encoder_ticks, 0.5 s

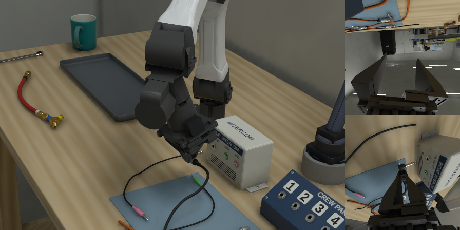R joints 34 12 108 69 70 -53, 256 -138 54, -31 21 -93, -94 6 33, 12. L joints -28 -75 161 28 54 -29, 271 318 126, 93 -17 -32, 26 94 24, 75. Camera 877 617 639, -54 -71 -45, -81 59 4
2430,2187,3275,2832,2840,1449,12,1727,1194,3877,2366,2659,1715,75

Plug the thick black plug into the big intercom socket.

2452,2166,3284,2840,2840,1452,2,1727,1194,3877,2366,2659,1715,75
